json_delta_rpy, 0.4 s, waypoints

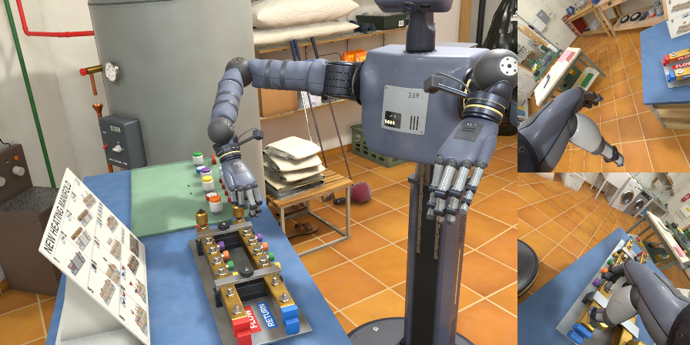R 444 -262 102, 0 0 -100, 32 95 0, 43, tips 20 16 125, 24 74 125, 6 74 125, -10 41 66, -21 39 60. L 499 300 307, 0 0 -100, -100 0 0, 96, tips 15 12 123, 21 -106 124, 4 -106 125, -13 -107 122, -28 -104 102. Base. Camera 1231 610 682, -64 -67 -38, -70 71 -8

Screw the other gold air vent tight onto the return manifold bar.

{"right": {"position": {"x": 29.0, "y": -0.1, "z": -0.1}, "rotation": {"roll": 0.1, "pitch": 0.0, "yaw": 0.0}, "grip": 0.39, "thumb": {"thumb_x": -5.0, "thumb_y": 5.7, "thumb_z": -0.6}, "index": {"index_x": 0.0, "index_y": -0.3, "index_z": 0.0}, "middle": {"middle_x": 0.0, "middle_y": 0.1, "middle_z": 0.0}, "ring": {"ring_x": 0.0, "ring_y": 0.0, "ring_z": 0.1}, "little": {"little_x": 0.3, "little_y": 0.0, "little_z": 0.0}}, "left": {"position": {"x": 1.1, "y": -0.6, "z": -0.3}}}
